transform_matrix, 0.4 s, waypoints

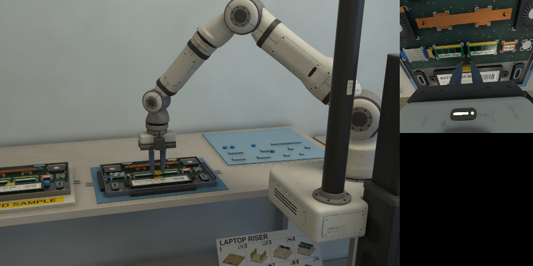R 413 471 865, 0 1 -100, 0 -100 -1, 21. Base. Camera -994 756 1430, 91 -28 -30, -28 -96 1
matrix: 1.000 -0.005 0.002 0.413 -0.005 -1.000 0.005 0.471 0.002 -0.005 -1.000 0.865; gripper: 0.021
base: 0.000 0.000 0.000

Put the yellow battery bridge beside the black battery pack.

matrix: 1.000 -0.005 0.002 0.413 -0.005 -1.000 0.005 0.470 0.002 -0.005 -1.000 0.857; gripper: 0.015
